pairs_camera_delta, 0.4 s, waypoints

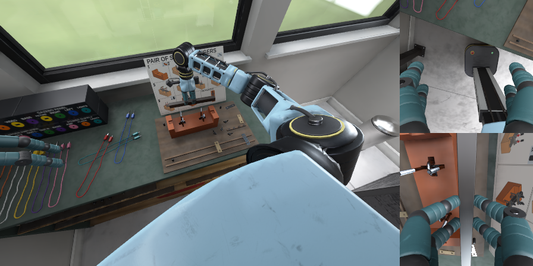R -55 -164 677, 2 59 81, -25 -78 57, 13, tips 19 -14 130, 19 15 131, -19 14 131, -19 -15 131. L -342 78 245, 0 52 85, 81 -50 31, 112, tips 19 66 131, 19 -66 131, -19 -66 131, -19 66 131. Base. Head -36 58. Camera 630, 0 -52 -85

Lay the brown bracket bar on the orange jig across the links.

R: position x=-2 y=+46 z=-66 rotation rx=+4.2 ry=-2.0 rz=-1.6 grip=-13 thumb thumb_x=+0 thumb_y=+28 thumb_z=-17 index index_x=+0 index_y=-42 index_z=-32 middle middle_x=+0 middle_y=-43 middle_z=-33 ring ring_x=+0 ring_y=+43 ring_z=-32 | L: position x=+0 y=+0 z=+0 rotation rx=+0.0 ry=-0.1 rz=+0.0 | base forward=+0 left=+0 turn_left=+0.0
